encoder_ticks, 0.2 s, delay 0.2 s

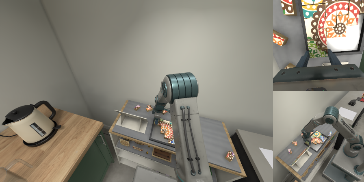R joints -26 39 -10 108 11 34 101, 526 150 861, 0 -1 -100, -100 3 0, 58. Torso joints 532. Base. Camera 6 174 1556, 75 22 -62, 28 -96 0
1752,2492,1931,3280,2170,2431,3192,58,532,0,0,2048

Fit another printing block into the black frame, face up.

1753,2509,1934,3276,2174,2419,3191,48,532,0,0,2048
